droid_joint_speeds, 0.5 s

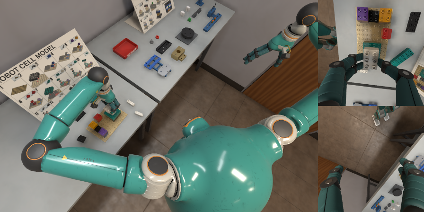R joints 104 102 -59 110 119 -112 -27, 334 -383 344, 1 0 -100, 40 92 0, 126, tips 0 -75 146, 12 74 147, -12 74 147. L joints 75 85 -60 112 -82 88 84, 412 326 124, -3 -2 -100, 78 63 -4, 25, tips 0 21 144, 12 -21 146, -12 -21 146. Torso joints 474. Base. Camera 26 295 875, 38 -24 -89, -32 -94 12

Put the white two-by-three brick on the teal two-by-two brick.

[0.00, -0.01, 0.00, 0.00, 0.00, 0.00, 0.00, 0.00, 0.000, 0.000, 0.000, 0.000, 0.000, 0.000, 0.000, 0.000, 0.000, 0.00, -0.01, -0.04, 0.00, -0.02, -0.04, 0.00, 0.92, 0.000, 0.001, 0.002, 0.000, 0.002, -0.003, 0.000, 0.000, 0.000, 0.000, 0.000, 0.000, 0.000]
